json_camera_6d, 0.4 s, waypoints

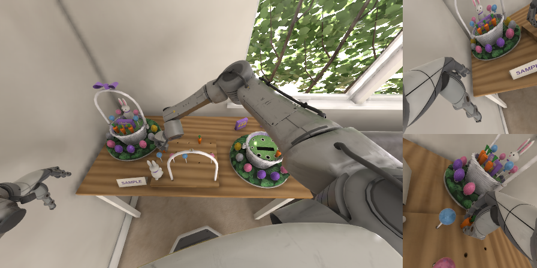R -221 83 794, 0 65 76, -84 -41 35, 16, tips 16 33 134, 26 66 136, 7 66 135, -10 44 67. L -542 211 523, 0 65 76, 30 72 -62, 104, tips 9 10 133, 25 -112 135, 6 -113 135, -11 -113 131. Base. Head -17 49. Camera 719, 0 -66 -75
{"right": {"position": [-0.221, 0.083, 0.794], "rotation": [-0.540, 0.636, -0.551, -0.842, -0.408, 0.353], "gripper": 0.016, "thumb": [0.016, 0.033, 0.134], "index": [0.026, 0.066, 0.136], "middle": [0.007, 0.066, 0.135], "ring": [-0.010, 0.044, 0.067]}, "left": {"position": [-0.542, 0.211, 0.523], "rotation": [0.955, -0.220, 0.197, 0.295, 0.723, -0.625], "gripper": 0.104, "thumb": [0.009, 0.010, 0.133], "index": [0.025, -0.112, 0.135], "middle": [0.006, -0.113, 0.135], "ring": [-0.011, -0.113, 0.131]}, "base": [0.000, 0.000, 0.000], "head": [-0.298, 0.851]}

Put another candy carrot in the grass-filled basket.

{"right": {"position": [-0.220, 0.065, 0.774], "rotation": [-0.543, 0.632, -0.552, -0.840, -0.409, 0.357], "gripper": 0.001, "thumb": [0.017, 0.041, 0.132], "index": [0.025, 0.061, 0.135], "middle": [0.007, 0.063, 0.134], "ring": [-0.010, 0.044, 0.063]}, "left": {"position": [-0.542, 0.211, 0.523], "rotation": [0.955, -0.220, 0.197, 0.295, 0.723, -0.625], "gripper": 0.104, "thumb": [0.009, 0.010, 0.133], "index": [0.025, -0.112, 0.135], "middle": [0.006, -0.113, 0.135], "ring": [-0.011, -0.113, 0.131]}, "base": [0.000, 0.000, 0.000], "head": [-0.296, 0.851]}
